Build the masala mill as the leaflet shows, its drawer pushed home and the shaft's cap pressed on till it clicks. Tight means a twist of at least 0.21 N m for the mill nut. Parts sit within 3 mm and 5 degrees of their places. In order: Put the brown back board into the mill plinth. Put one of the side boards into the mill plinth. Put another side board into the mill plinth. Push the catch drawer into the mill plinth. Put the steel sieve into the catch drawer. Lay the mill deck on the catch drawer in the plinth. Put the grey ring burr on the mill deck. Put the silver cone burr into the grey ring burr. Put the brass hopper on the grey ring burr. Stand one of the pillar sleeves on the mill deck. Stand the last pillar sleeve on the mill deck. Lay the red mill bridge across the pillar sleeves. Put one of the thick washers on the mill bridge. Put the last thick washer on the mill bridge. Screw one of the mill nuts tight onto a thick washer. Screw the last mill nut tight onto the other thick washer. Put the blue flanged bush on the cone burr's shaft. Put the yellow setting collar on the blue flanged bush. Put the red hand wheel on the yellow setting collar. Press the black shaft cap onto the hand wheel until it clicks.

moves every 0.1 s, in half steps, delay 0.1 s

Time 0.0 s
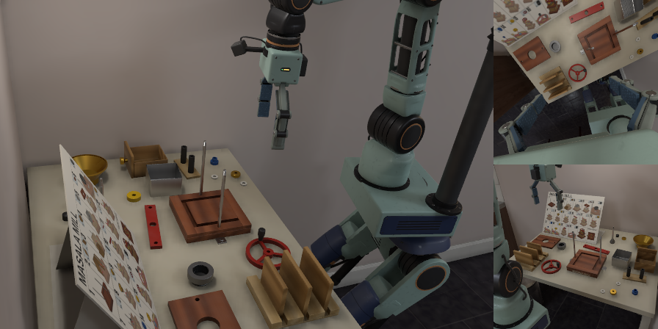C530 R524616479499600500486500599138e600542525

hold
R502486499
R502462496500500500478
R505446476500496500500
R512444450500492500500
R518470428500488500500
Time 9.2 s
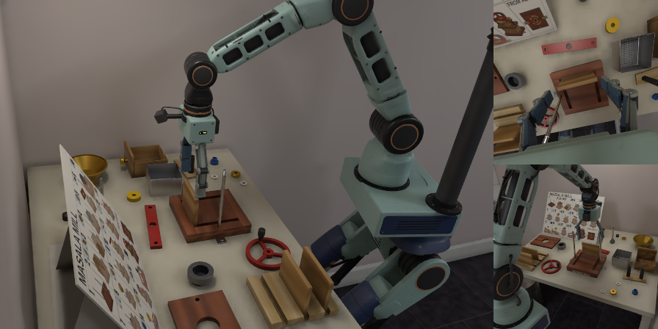C530 R487663506499600500464500593112e564555523

R575436440
R586442432
R586444432
R583458434499502498500
R580478437
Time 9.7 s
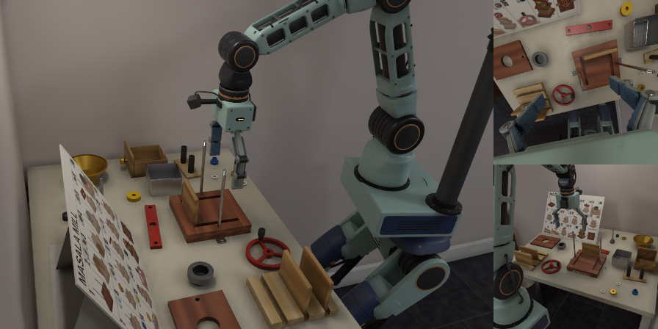C530 R508648488498600500464500593137e584546522

R581498435
R585512433
R593524427
R599532422
R599536422500502500500
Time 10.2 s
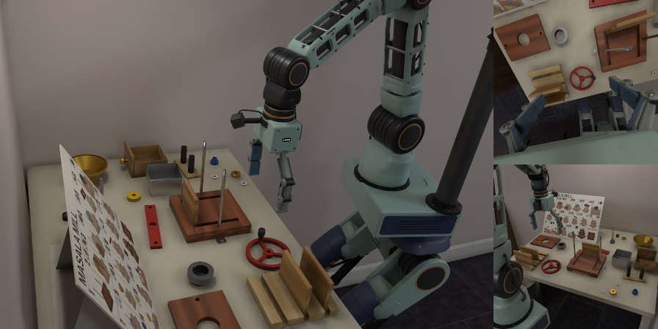C530 R532652468499600500465500594137e593544520

R597536423
R589538429499500498500
R578540438
R553548457
R533554475
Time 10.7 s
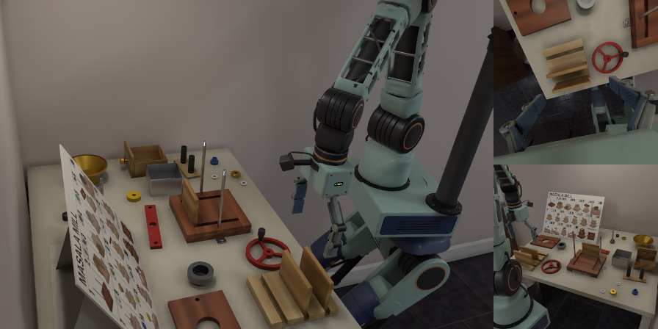C530 R553663450499600500465500594137e592545513

R514548489
R503532498
R500516503
R498504501
R500500500
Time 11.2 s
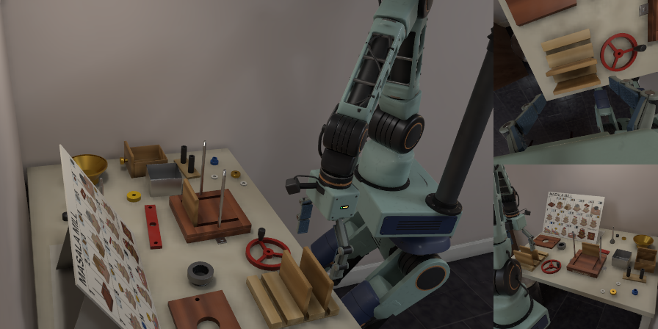C530 R555670449499600499465500594137e589546510

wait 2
R500516500
R500532500
R500542500
R500542500
R500534500
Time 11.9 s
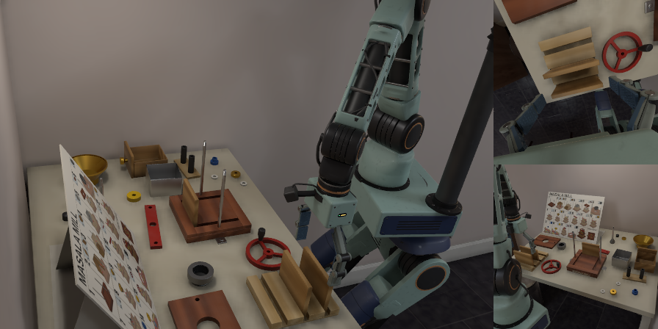C530 R555677449499600499465500594137e586549506

R500524500
hold
R500502500
hold
R500500500500500500471
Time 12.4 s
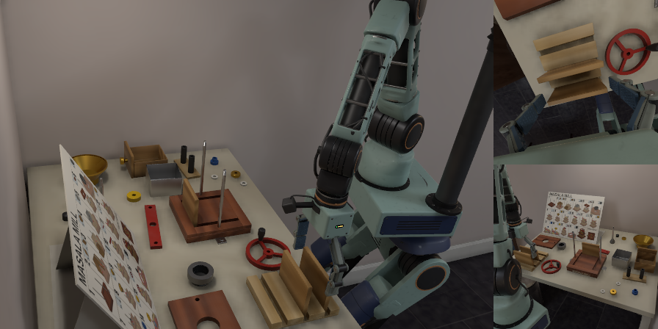C530 R555682449499600499465500594137e584550504

hold
hold
hold
hold
hold
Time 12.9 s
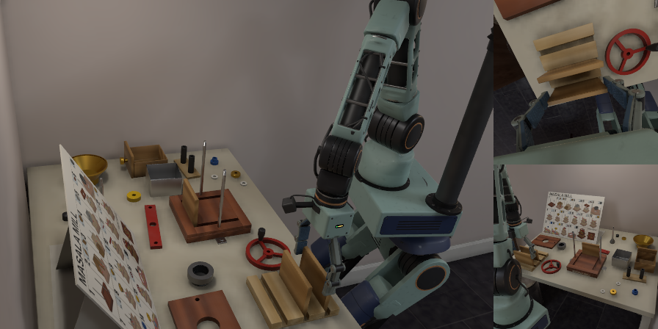C530 R555682449499600499465500594119e584550504

hold
hold
R500476500
R498448501
R489420508500492500500
R477408520500482500500
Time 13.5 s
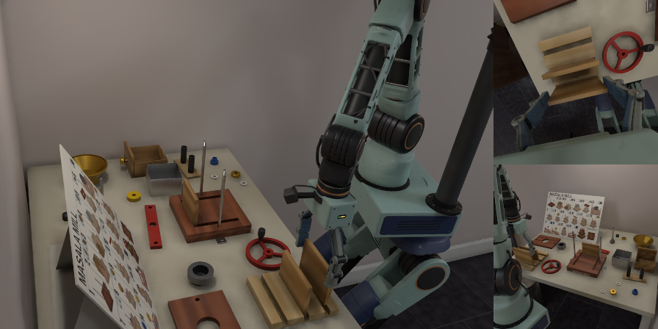C530 R554671449499600499463500593119e589547510

R463412534502468499500
R448422544502456499500
R432426557502442499500
R424422568502434499500
R419422572501432502500
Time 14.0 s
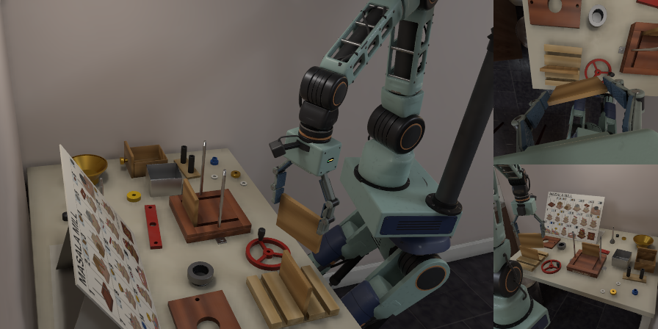C530 R539649463500600499426501567119e596543521

R419424572501430502500
R419422572503430500500
R416422572503430500500
R424430565503436500500
R429438562501440502500
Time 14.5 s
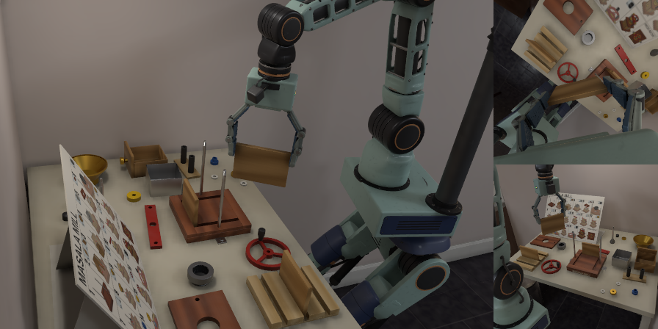C530 R518628483500600500400500509119e594543525

R432466559501442502500
R434498558501444502500
R448538544501456502500
R466566528501470502500
R484586515501484502500
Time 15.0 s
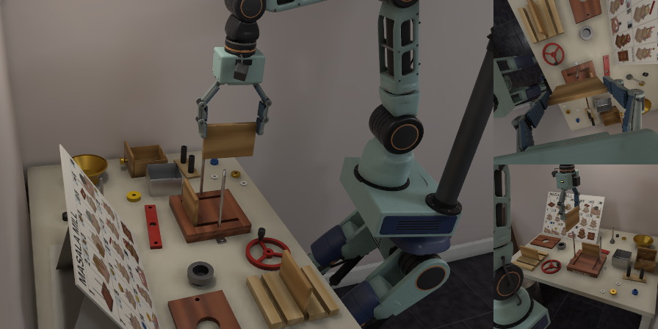C530 R504630497499600500406499465119e585545526

R495592506
R501592502
R502592499
R502590499500500500500
R502588499
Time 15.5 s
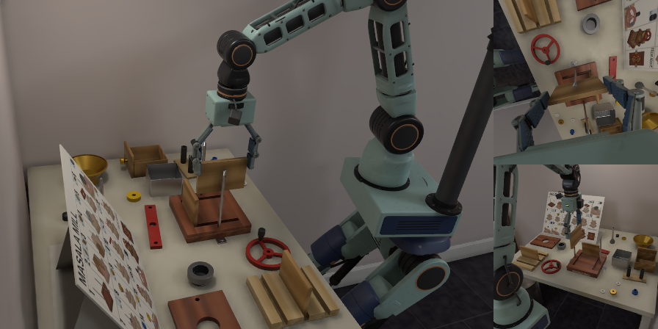C530 R503656497499600501407500463119e578548525

R500582500
R500572500
R500552500
R503534500
R500516500
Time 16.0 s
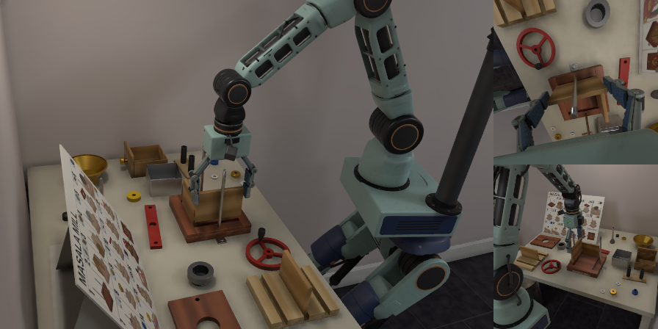C530 R503673497499600501407500463119e570552523

hold
hold
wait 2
R501502502
R498506504
R496508505
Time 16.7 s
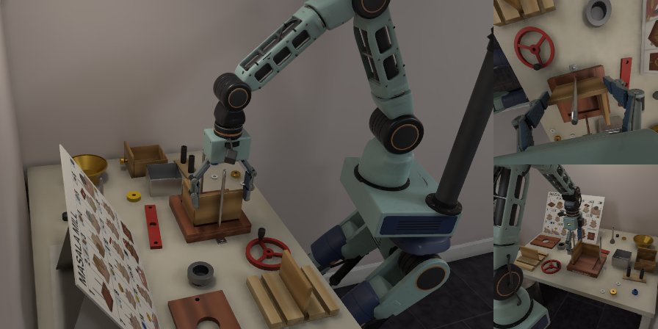C530 R503674498499600501407499463119e569552523

R497508502
R498508501
R500510500
R500510500
R500510500
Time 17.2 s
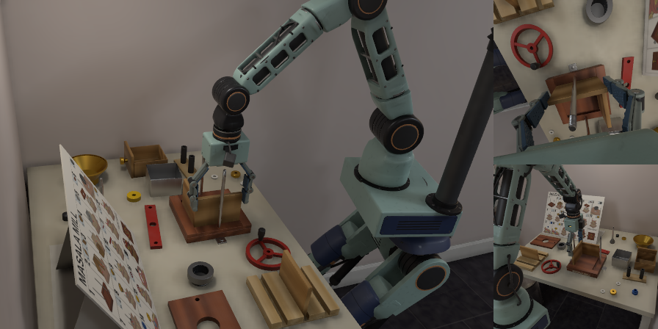C530 R503677498499600501407500463119e567553523

R500510500
hold
hold
hold
R500500500500500500512
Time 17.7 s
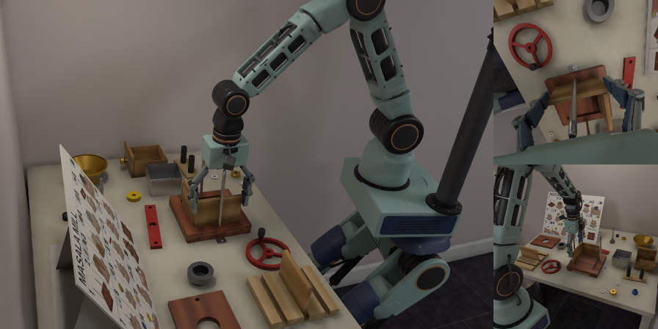C530 R503678498499600501407499463119e567553523

hold
hold
hold
hold
hold
R500476500
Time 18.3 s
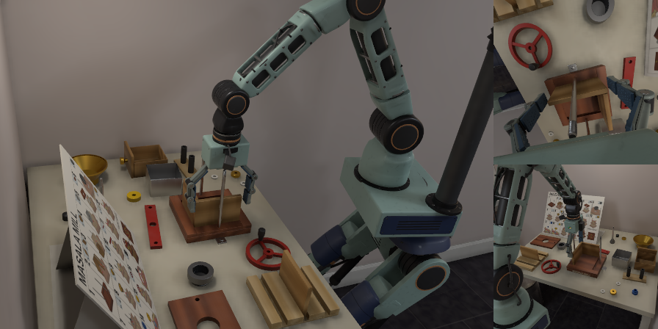C530 R503678498499600501407499463131e567553523

R502452499500502500500
R510430487500510500500
R522428473500524500506
R540444450500544500500
R555468430500560500500
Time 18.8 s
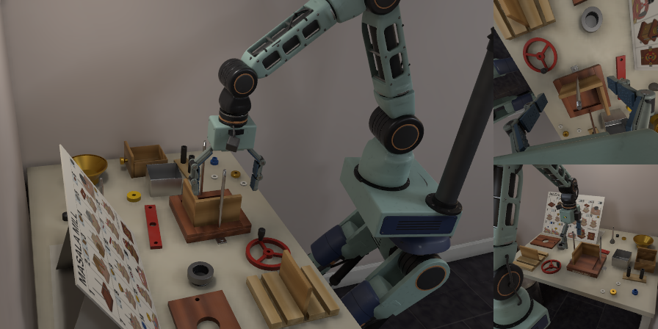C530 R507662492498600500402499481137e578548522

R567484413499574498500
R577490403499584498500
R582492400499588498500
R581492398499590498500
R576492405499584498500
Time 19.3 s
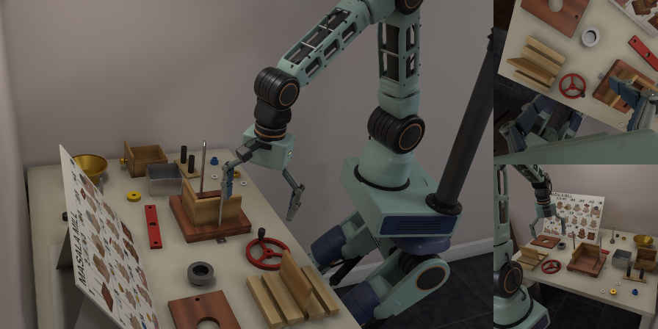C530 R527659465499600500417499556137e586546515

R568494415499576498500
R561506425497568500500
R550520437497556500500
R536540455499540498500
R521552474499524498500
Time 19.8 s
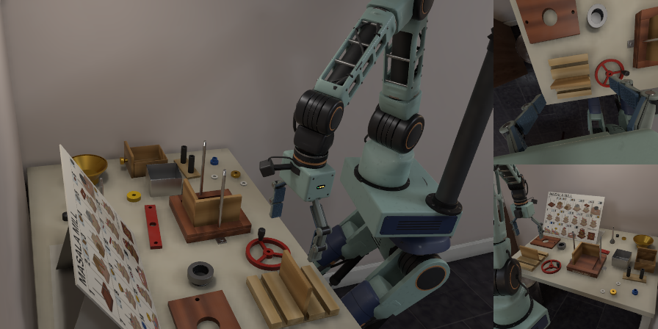C530 R541661447499600500458500591137e588547509

R510548487499512498500
R502532496
R500516500
hold
hold
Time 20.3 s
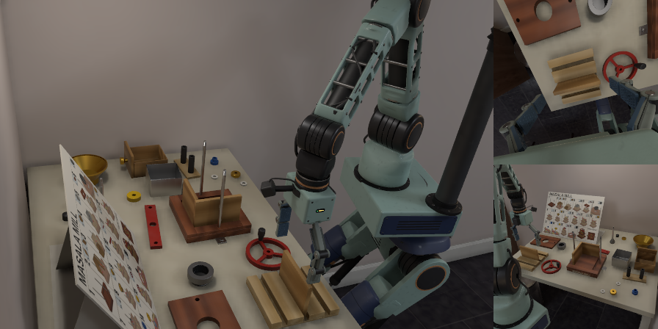C530 R543670445500600499466500594137e585550503

hold
hold
R500516500
R500532500
R500542500
R502542499
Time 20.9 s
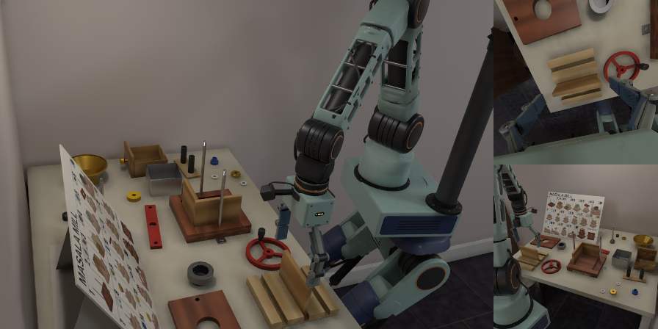C530 R543675445500600499466500594137e583551501

R502534499
R500522500
R498510501
hold
hold
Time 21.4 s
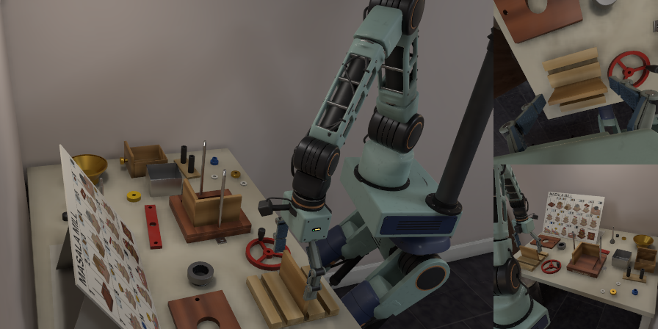C530 R543681444500600499466500594137e581553499

R500500500500500500471
hold
hold
hold
hold
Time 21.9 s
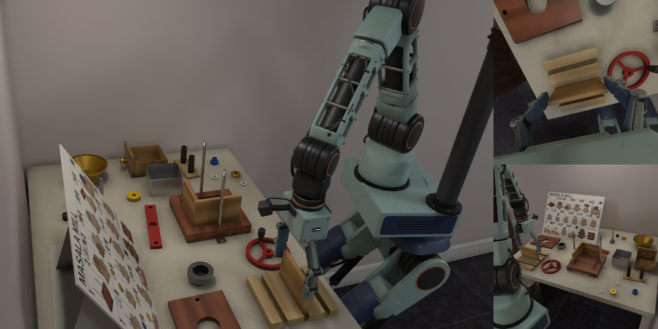C530 R543681444500600499466501594119e581553499

hold
hold
hold
R500476500
R500452503
R491432514500508500500
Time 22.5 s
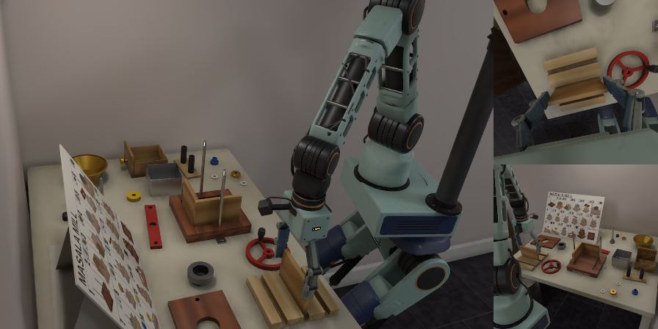C530 R543678445500600499466500594119e583551501

R479426531500518500500
R462426556500530500500
R448432577500540500500
R441434588502548499500
R439432592502550499500
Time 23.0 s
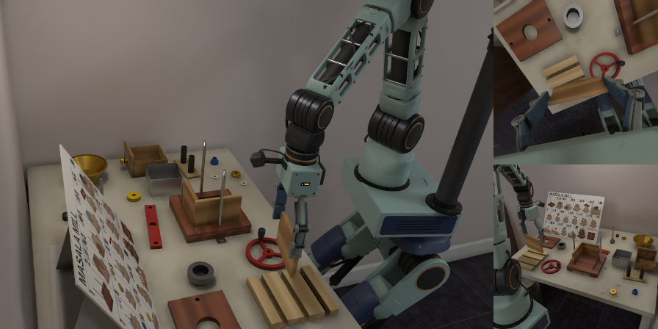C530 R535659459499600498491501600119e591545514

R438430593502550499500
R439430595503550500500
R439432592503550500500
R441434591501548502500
R445440582500544500500
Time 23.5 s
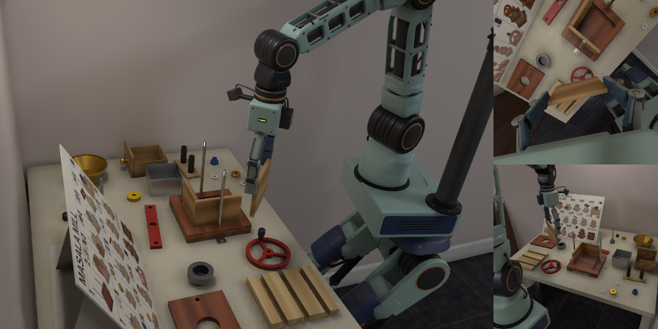C530 R519640484499600499537501593119e594543522

R447446578502542499500
R443454584502546499500
R439458592501548502500
R439458595501550502500
R441464591500548500500
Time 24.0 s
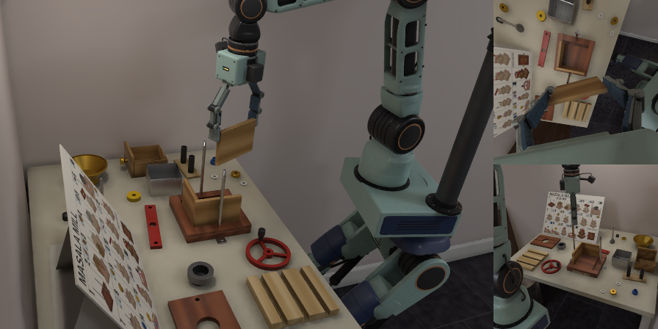C530 R504626509499600499573501568119e589544524

R443486584502544499500
R452512572503538500500
R466546551501528502500
R479572531501518502500e476510491
R491586514501508502500
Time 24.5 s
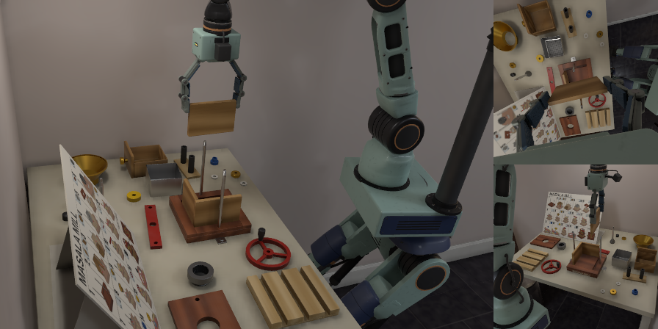C530 R492629528500600499592500539119e578548524

R497590502
R503590500
R502588499
R502590499
R500586500
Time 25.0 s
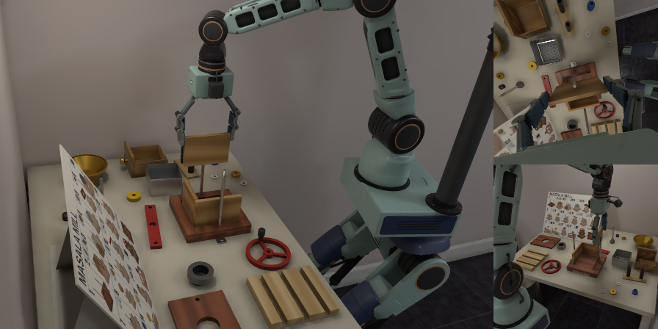C530 R491654529499600500593501537119e571551522

R500580500
R500570500
R502550499
R502532499
R500516500
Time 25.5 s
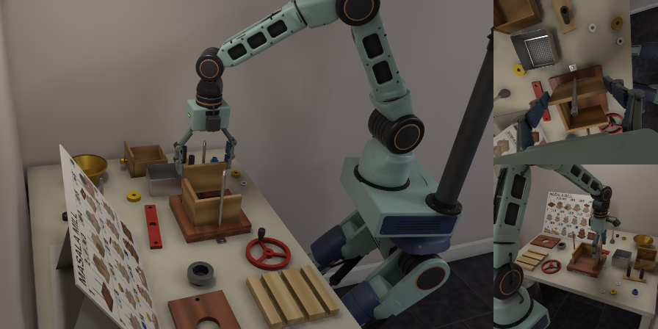C530 R491672529499600500593501537119e564555521

hold
hold
hold
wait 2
R502502496
R502506493
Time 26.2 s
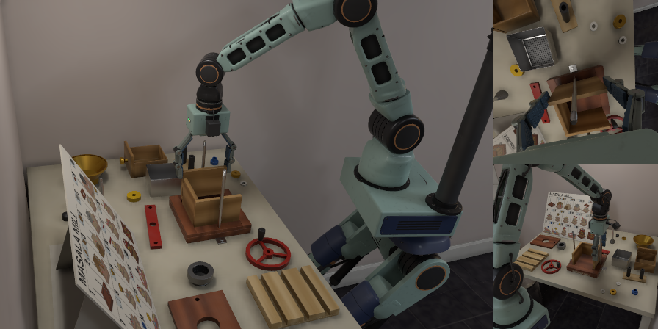C530 R491674529499600500593501537119e564555520

R502508493
R502508496
R502510499
R500510500
R500500500
